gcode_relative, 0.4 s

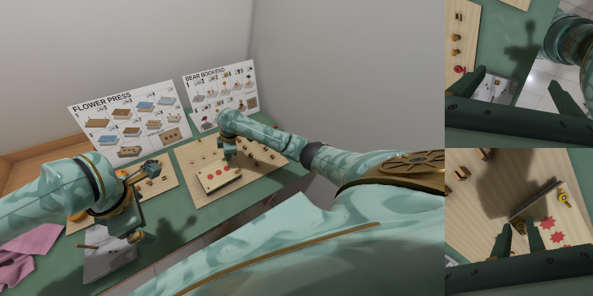R 432 -230 899, 0 0 -100, -94 35 0, 26. L 286 102 1033, 0 0 -100, -100 -10 0, 110. Base. Camera 109 -35 1441, 54 -28 -79, -46 -89 0

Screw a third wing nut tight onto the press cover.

T1 G91 G1 X59.8 Y-31.8 Z34.3 A-0.6 B-0.2 C-3.1 S25.8
